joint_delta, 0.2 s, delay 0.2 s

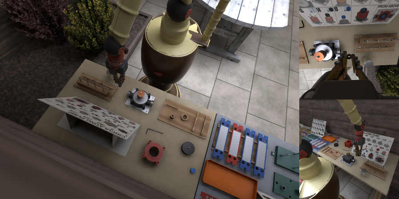R joints 21 0 39 110 -1 31 -19, 431 -153 953, 0 -2 -100, 0 -100 2, 15. Torso joints 256. Base. Camera 827 124 1756, -41 -9 -91, -39 92 8

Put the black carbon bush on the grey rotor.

R364469510541513485624493
